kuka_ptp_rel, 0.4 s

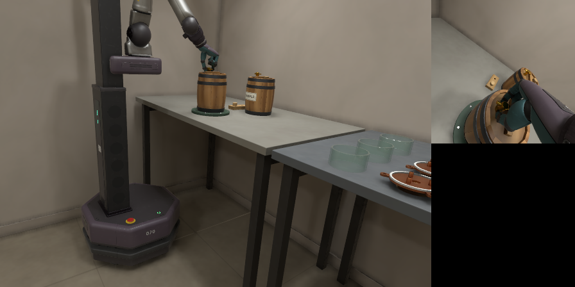R joints 76 15 24 134 76 25 -119, 345 -207 1009, 5 2 -100, 100 -6 5, 8, tips 15 31 124, 16 62 126, 6 45 63, -11 43 57, -22 41 51. Torso joints 748. Base. Camera -486 -1409 1073, 57 76 -29, 81 -58 6

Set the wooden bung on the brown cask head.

PTP_REL {A1 -2.53, A2 -6.50, A3 -1.13, A4 -1.25, A5 -8.28, A6 1.79, A7 15.03}
GRIP(31.3)
SET_thumb({thumb_x 0.0, thumb_y -7.9, thumb_z -0.1})
SET_index({index_x 0.2, index_y 9.2, index_z 0.3})
SET_middle({middle_x 0.0, middle_y -0.8, middle_z 6.9})
SET_ring({ring_x 0.1, ring_y -1.2, ring_z 6.8})
SET_little({little_x 0.3, little_y -1.6, little_z 5.8})
